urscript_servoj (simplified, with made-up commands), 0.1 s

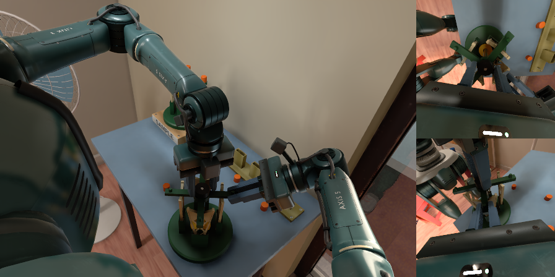R joints 61 23 -71 67 -57 96 -99, 412 -38 963, -66 57 -49, 65 76 0, 13. L joints 92 18 -100 110 -91 81 165, 358 10 983, 0 0 -100, 95 -30 0, 40. Torso joints 457. Base. Camera 120 -270 1430, 51 58 -64, 77 -63 4
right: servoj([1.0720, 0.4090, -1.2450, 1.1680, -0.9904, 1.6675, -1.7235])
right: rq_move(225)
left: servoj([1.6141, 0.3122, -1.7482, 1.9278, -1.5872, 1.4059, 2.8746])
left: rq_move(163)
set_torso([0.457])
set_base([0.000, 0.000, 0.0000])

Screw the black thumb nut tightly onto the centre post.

right: rq_move(235)
left: servoj([1.6129, 0.3118, -1.7469, 1.9268, -1.5868, 1.4075, 2.9193])
set_base([0.000, 0.000, 0.0001])
